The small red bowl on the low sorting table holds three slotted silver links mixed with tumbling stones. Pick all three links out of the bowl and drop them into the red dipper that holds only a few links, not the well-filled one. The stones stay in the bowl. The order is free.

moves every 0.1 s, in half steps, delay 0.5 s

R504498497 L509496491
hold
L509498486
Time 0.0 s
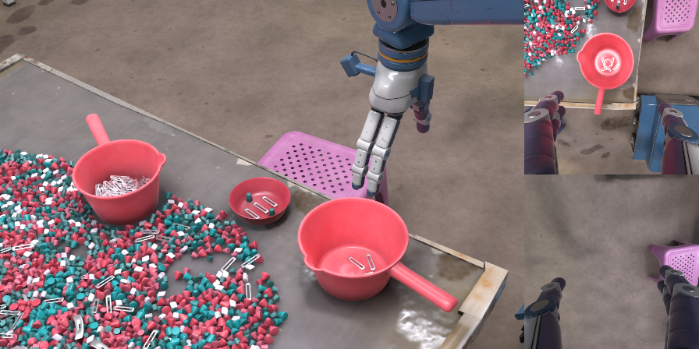C541 R602675604500600500437500422126t500425646i512574647m488574647e658571559 L534658437498600500563501577126t500575645i512426647m488426647e587570377

hold
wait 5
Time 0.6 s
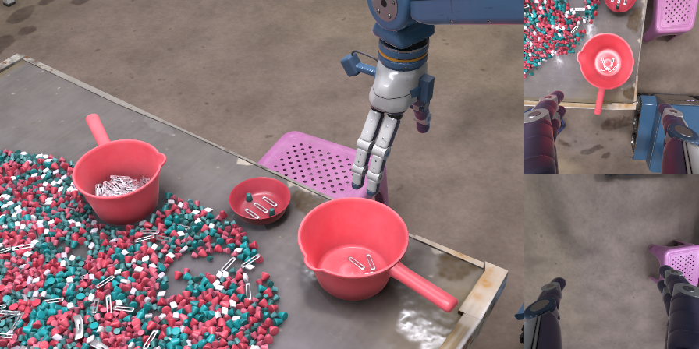C541 R602675604500600500437500422126t500425646i512574647m488574647e658571559 L535658436499600500563501577126t500575645i512426647m488426647e587571377

hold
hold
hold
hold
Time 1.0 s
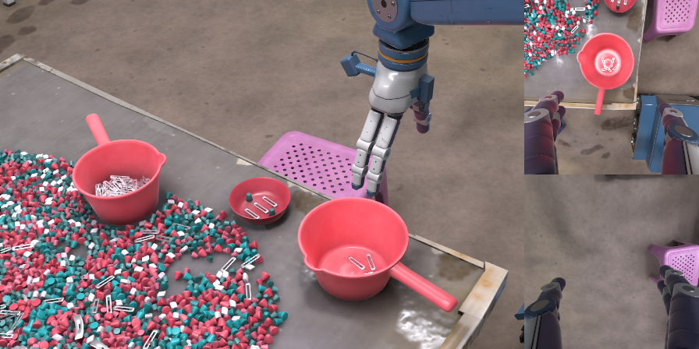C541 R602675604500600500437500422126t500425646i512574647m488574647e658571559 L535658436499600500563501577126t500575645i512426647m488426647e587571377

hold
hold
hold
hold
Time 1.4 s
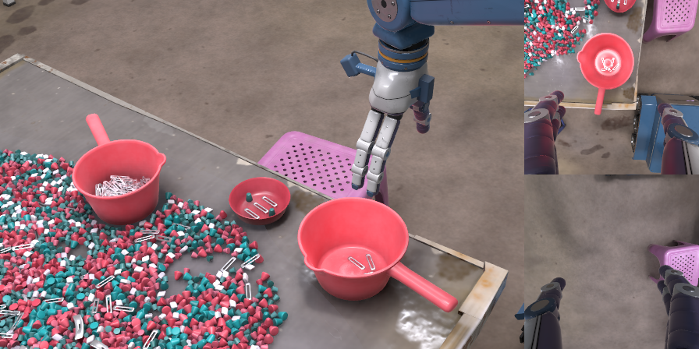C541 R602675604500600500437500422126t500425646i512574647m488574647e658571559 L535658436499600500563501577126t500575645i512426647m488426647e587571377

hold
hold
hold
hold
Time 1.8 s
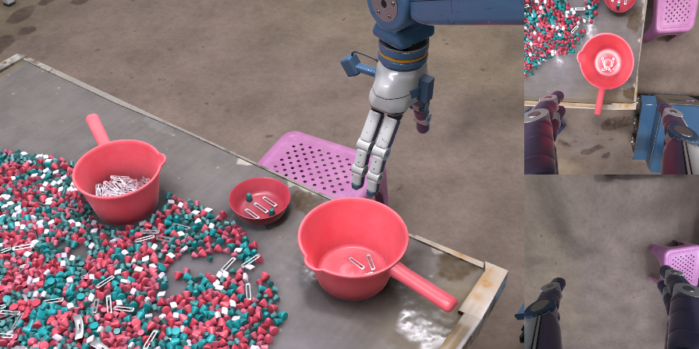C541 R602675604500600500437500422126t500425646i512574647m488574647e658571559 L535658436499600500563501577126t500575645i512426647m488426647e587571377

hold
hold
hold
hold
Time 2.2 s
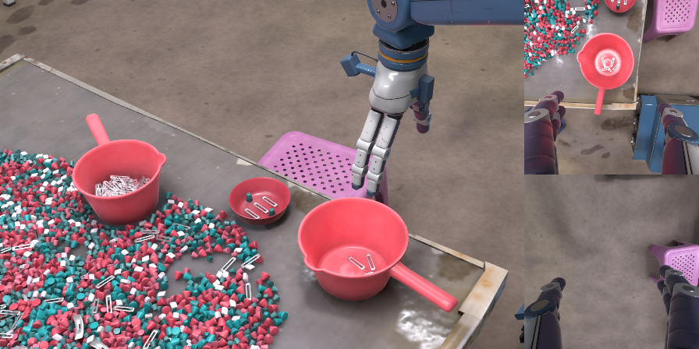C541 R602675604500600500437500422126t500425646i512574647m488574647e658571559 L535658436499600500563501577126t500575645i512426647m488426647e587571377

hold
hold
hold
hold
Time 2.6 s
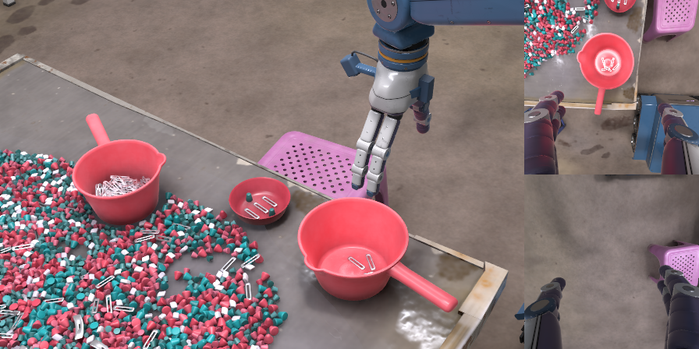C541 R602675604500600500437500422126t500425646i512574647m488574647e658571559 L535658436499600500563501577126t500575645i512426647m488426647e587571377

hold
hold
hold
hold
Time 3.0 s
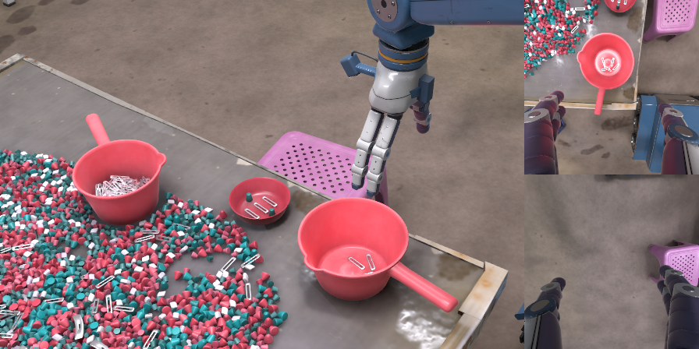C541 R602675604500600500437500422126t500425646i512574647m488574647e658571559 L535658436499600500563501577126t500575645i512426647m488426647e587571377

hold
hold
hold
hold
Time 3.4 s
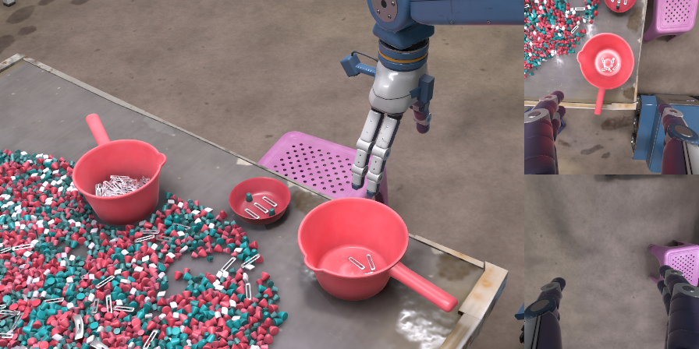C541 R602675604500600500437500422126t500425646i512574647m488574647e658571559 L535658436499600500563501577126t500575645i512426647m488426647e587571377

hold
hold
hold
hold
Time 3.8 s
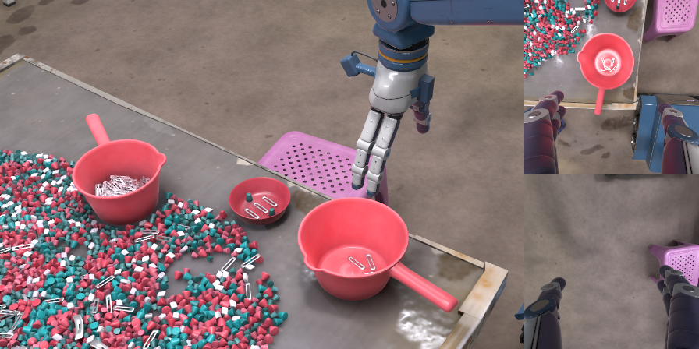C541 R602675604500600500437500422126t500425646i512574647m488574647e658571559 L535658436499600500563501577126t500575645i512426647m488426647e587571377

hold
hold
hold
hold
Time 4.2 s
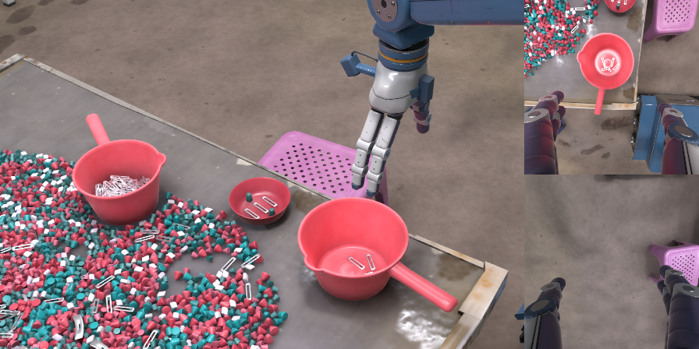C541 R602675604500600500437500422126t500425646i512574647m488574647e658571559 L535658436499600500563501577126t500575645i512426647m488426647e587571377

hold
hold
hold
hold
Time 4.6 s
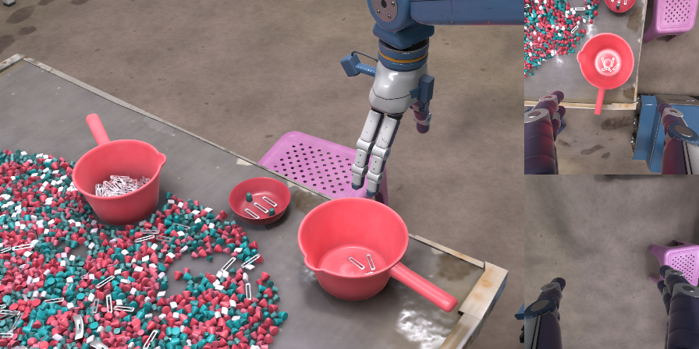C541 R602675604500600500437500422126t500425646i512574647m488574647e658571559 L535658436499600500563501577126t500575645i512426647m488426647e587571377

hold
hold
hold
hold
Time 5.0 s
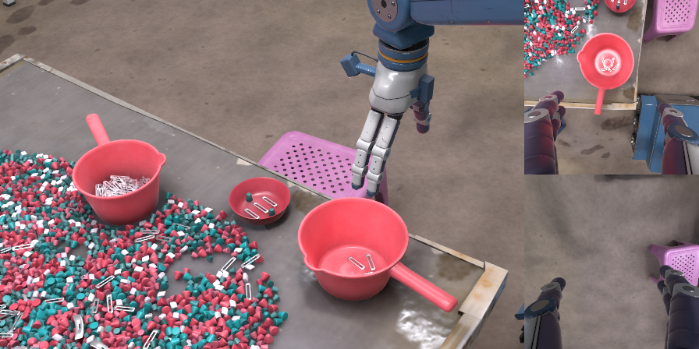C541 R602675604500600500437500422126t500425646i512574647m488574647e658571559 L535658436499600500563501577126t500575645i512426647m488426647e587571377

hold
hold
hold
hold
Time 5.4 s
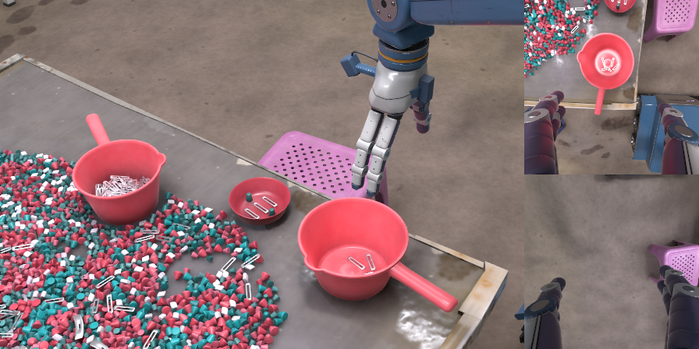C541 R602675604500600500437500422126t500425646i512574647m488574647e658571559 L535658436499600500563501577126t500575645i512426647m488426647e587571377

hold
hold
hold
hold
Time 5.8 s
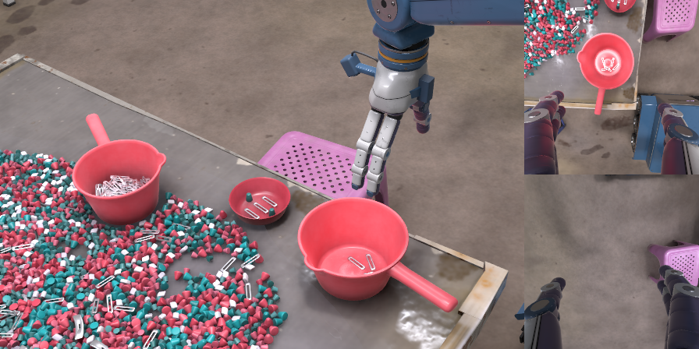C541 R602675604500600500437500422126t500425646i512574647m488574647e658571559 L535658436499600500563501577126t500575645i512426647m488426647e587571377

hold
hold
hold
hold
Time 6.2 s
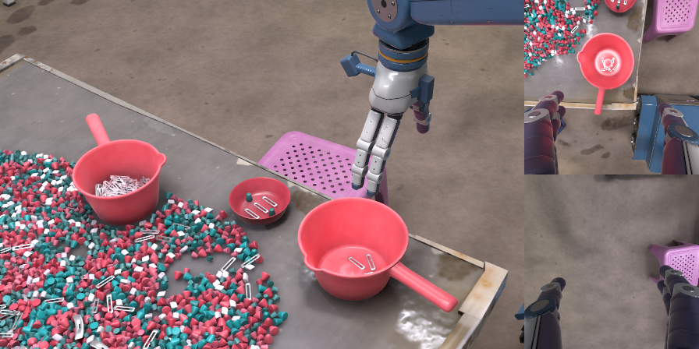C541 R602675604500600500437500422126t500425646i512574647m488574647e658571559 L535658436499600500563501577126t500575645i512426647m488426647e587571377

hold
hold
hold
hold
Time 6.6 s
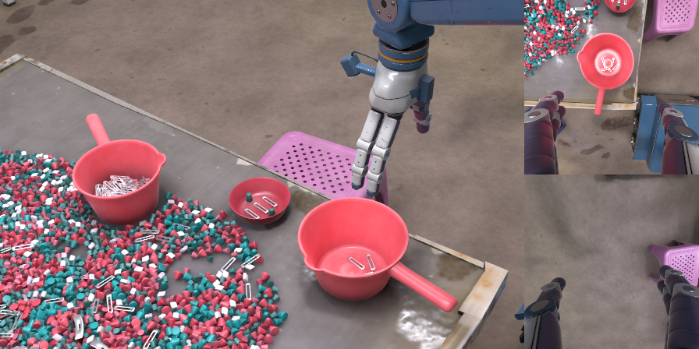C541 R602675604500600500437500422126t500425646i512574647m488574647e658571559 L535658436499600500563501577126t500575645i512426647m488426647e587571377

hold
hold
hold
hold
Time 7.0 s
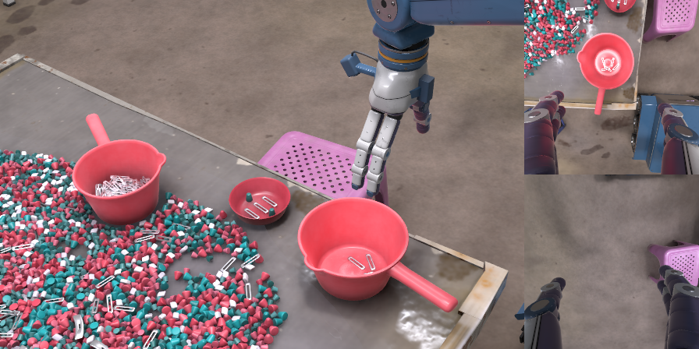C541 R602675604500600500437500422126t500425646i512574647m488574647e658571559 L535658436499600500563501577126t500575645i512426647m488426647e587571377

hold
hold
hold
hold
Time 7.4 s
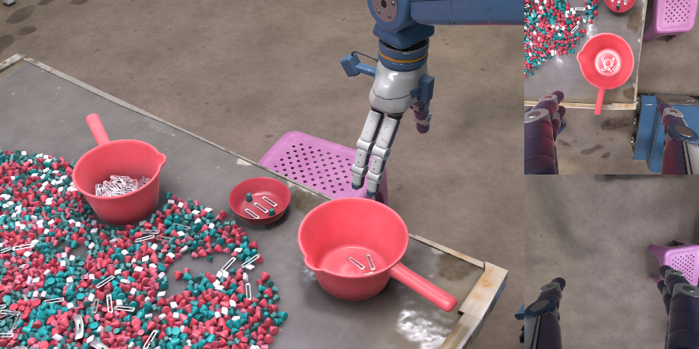C541 R602675604500600500437500422126t500425646i512574647m488574647e658571559 L535658436499600500563501577126t500575645i512426647m488426647e587571377

hold
hold
hold
hold
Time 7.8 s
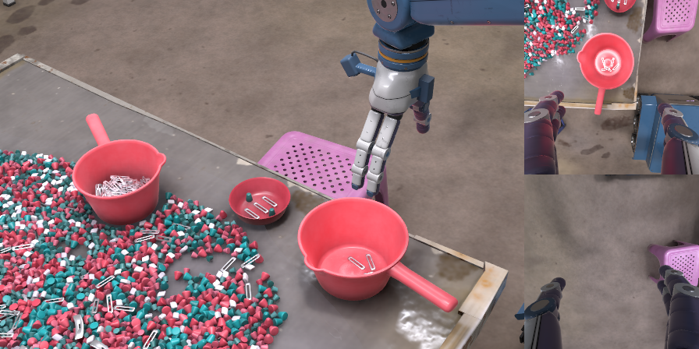C541 R602675604500600500437500422126t500425646i512574647m488574647e658571559 L535658436499600500563501577126t500575645i512426647m488426647e587571377

hold
hold
hold
hold
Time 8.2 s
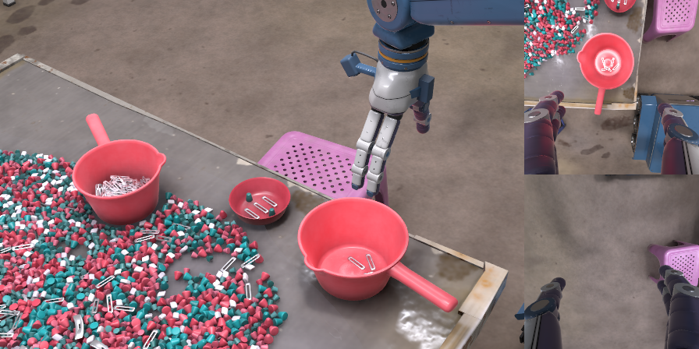C541 R602675604500600500437500422126t500425646i512574647m488574647e658571559 L535658436499600500563501577126t500575645i512426647m488426647e587571377

hold
hold
hold
hold
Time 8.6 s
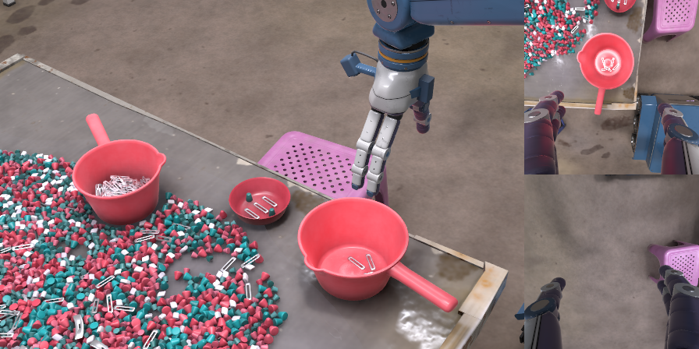C541 R602675604500600500437500422126t500425646i512574647m488574647e658571559 L535658436499600500563501577126t500575645i512426647m488426647e587571377

hold
hold
hold
hold
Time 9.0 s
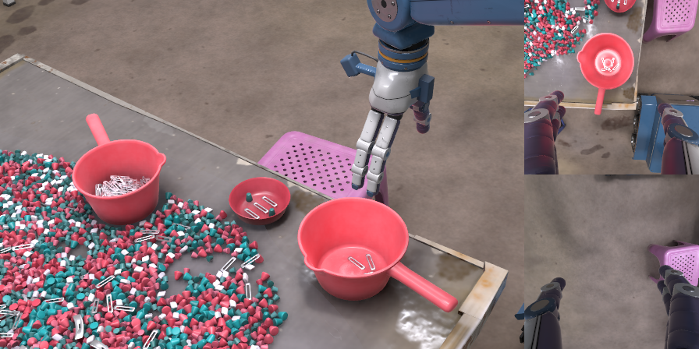C541 R602675604500600500437500422126t500425646i512574647m488574647e658571559 L535658436499600500563501577126t500575645i512426647m488426647e587571377

hold
hold
hold
hold
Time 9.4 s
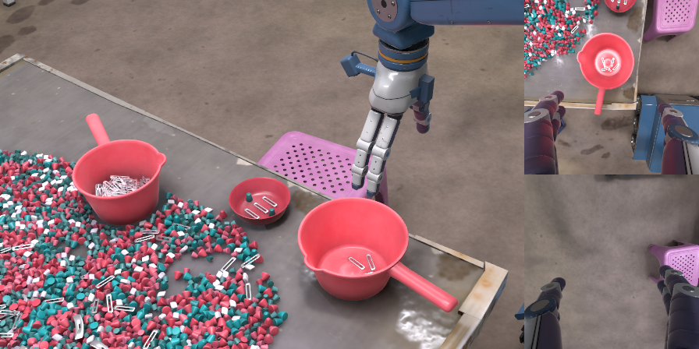C541 R602675604500600500437500422126t500425646i512574647m488574647e658571559 L535658436499600500563501577126t500575645i512426647m488426647e587571377

hold
hold
hold
hold
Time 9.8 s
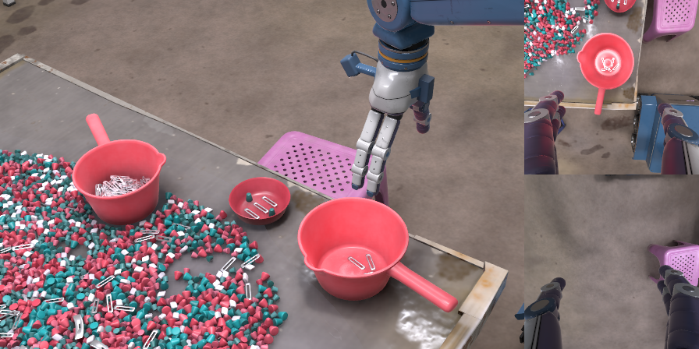C541 R602675604500600500437500422126t500425646i512574647m488574647e658571559 L535658436499600500563501577126t500575645i512426647m488426647e587571377

hold
hold
hold
hold
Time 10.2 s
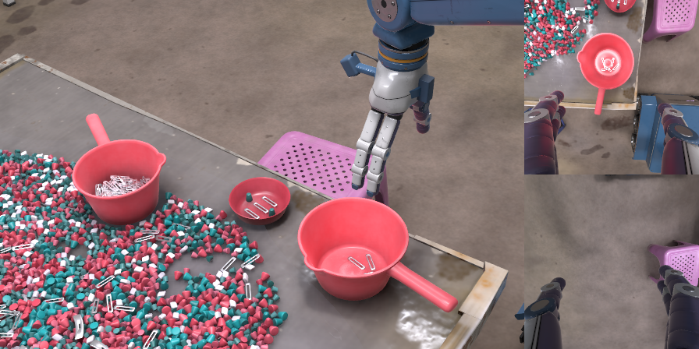C541 R602675604500600500437500422126t500425646i512574647m488574647e658571559 L535658436499600500563501577126t500575645i512426647m488426647e587571377

hold
hold
hold
hold
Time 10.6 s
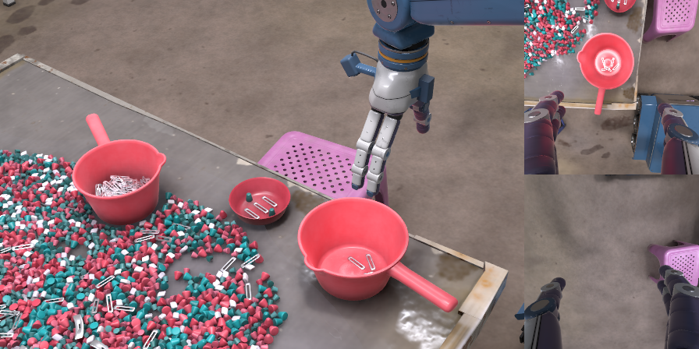C541 R602675604500600500437500422126t500425646i512574647m488574647e658571559 L535658436499600500563501577126t500575645i512426647m488426647e587571377

hold
hold
hold
hold
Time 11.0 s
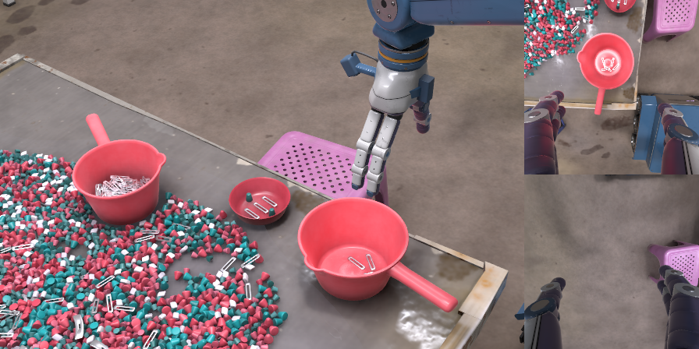C541 R602675604500600500437500422126t500425646i512574647m488574647e658571559 L535658436499600500563501577126t500575645i512426647m488426647e587571377

hold
hold
hold
hold
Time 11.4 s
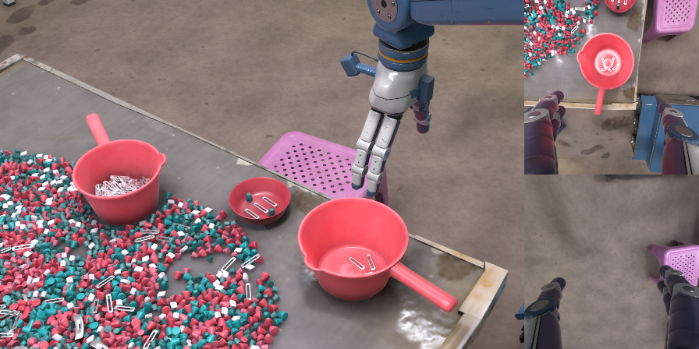C541 R602675604500600500437500422126t500425646i512574647m488574647e658571559 L535658436499600500563501577126t500575645i512426647m488426647e587571377

hold
hold
hold
hold
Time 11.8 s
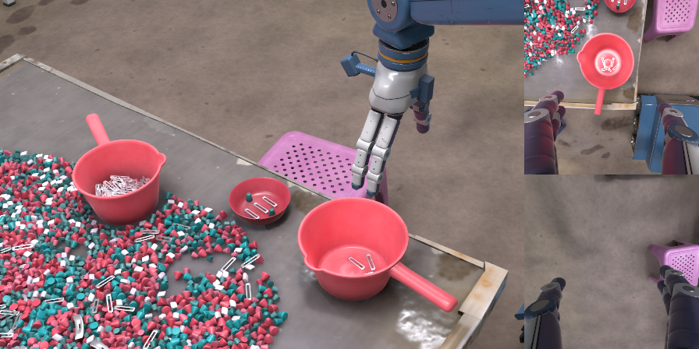C541 R602675604500600500437500422126t500425646i512574647m488574647e658571559 L535658436499600500563501577126t500575645i512426647m488426647e587571377

hold
hold
hold
hold
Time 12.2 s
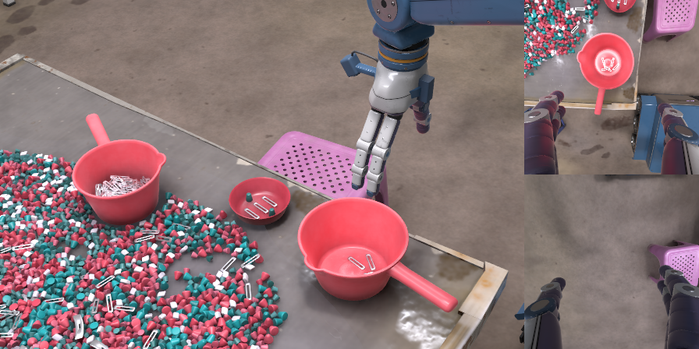C541 R602675604500600500437500422126t500425646i512574647m488574647e658571559 L535658436499600500563501577126t500575645i512426647m488426647e587571377

hold
hold
hold
hold
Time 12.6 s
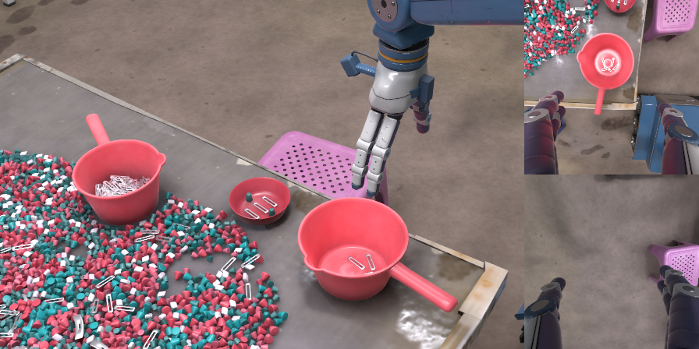C541 R602675604500600500437500422126t500425646i512574647m488574647e658571559 L535658436499600500563501577126t500575645i512426647m488426647e587571377

hold
hold
hold
hold
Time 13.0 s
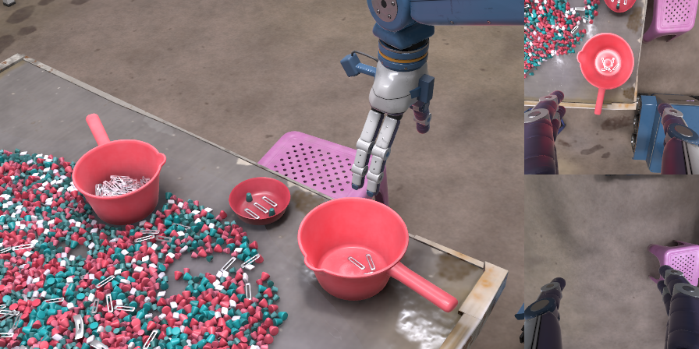C541 R602675604500600500437500422126t500425646i512574647m488574647e658571559 L535658436499600500563501577126t500575645i512426647m488426647e587571377

hold
hold
hold
hold
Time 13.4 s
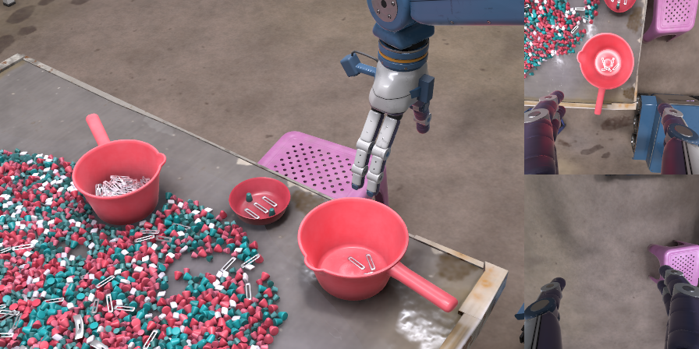C541 R602675604500600500437500422126t500425646i512574647m488574647e658571559 L535658436499600500563501577126t500575645i512426647m488426647e587571377

hold
hold
hold
hold
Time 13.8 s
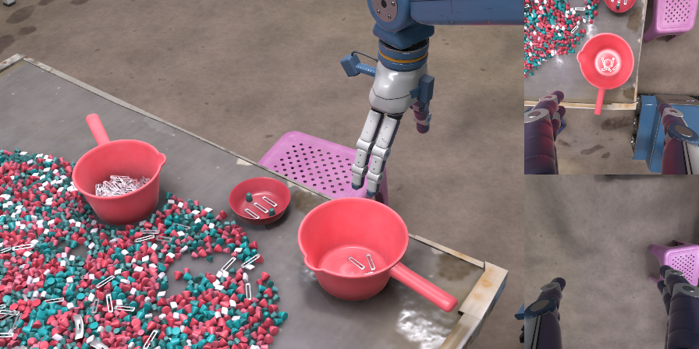C541 R602675604500600500437500422126t500425646i512574647m488574647e658571559 L535658436499600500563501577126t500575645i512426647m488426647e587571377

hold
hold
hold
hold
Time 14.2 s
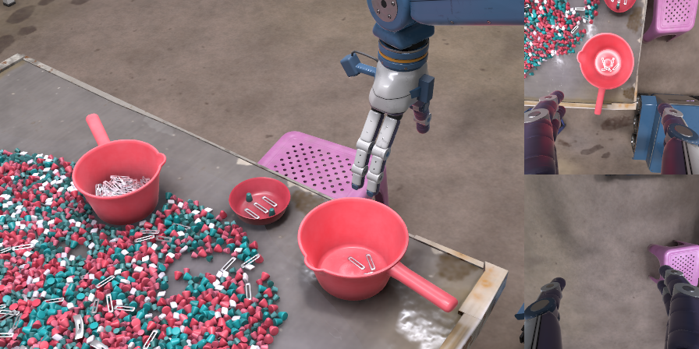C541 R602675604500600500437500422126t500425646i512574647m488574647e658571559 L535658436499600500563501577126t500575645i512426647m488426647e587571377

hold
hold
hold
hold
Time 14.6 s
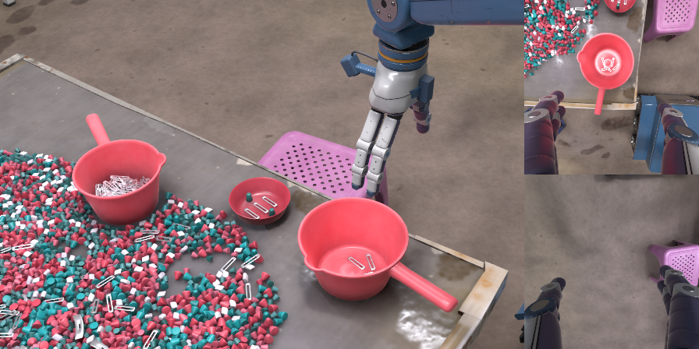C541 R602675604500600500437500422126t500425646i512574647m488574647e658571559 L535658436499600500563501577126t500575645i512426647m488426647e587571377

hold
hold
hold
hold
